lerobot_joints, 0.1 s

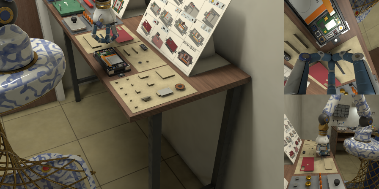R joints -17 32 4 119 -4 28 -93, 431 136 831, 0 0 -100, -45 89 0, 4, tips 0 -10 133, 9 5 133, -8 5 133. Torso joints 526. Base. Camera 37 -980 1436, 36 72 -60, 89 -45 -2
{"j1.pos": -17.0, "j2.pos": 32.4, "j3.pos": 3.7, "j4.pos": 119.5, "j5.pos": -4.4, "j6.pos": 28.3, "j7.pos": -92.6, "grip.pos": 3, "thumb_x.pos": 0.0, "thumb_y.pos": -9.5, "thumb_z.pos": 132.7, "index_x.pos": 9.0, "index_y.pos": 5.1, "index_z.pos": 133.3, "middle_x.pos": -8.5, "middle_y.pos": 4.8, "middle_z.pos": 132.9, "t1.pos": 525.8, "forward.pos": 0.0, "left.pos": 0.0, "turn_left.pos": 0.0}

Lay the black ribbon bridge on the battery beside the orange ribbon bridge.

{"j1.pos": -13.2, "j2.pos": 30.7, "j3.pos": 4.3, "j4.pos": 121.9, "j5.pos": -4.7, "j6.pos": 28.1, "j7.pos": -96.0, "grip.pos": 0, "thumb_x.pos": 0.0, "thumb_y.pos": -9.0, "thumb_z.pos": 132.4, "index_x.pos": 5.1, "index_y.pos": 3.1, "index_z.pos": 130.4, "middle_x.pos": -5.7, "middle_y.pos": 5.6, "middle_z.pos": 131.8, "t1.pos": 525.8, "forward.pos": 0.0, "left.pos": -0.1, "turn_left.pos": 0.0}
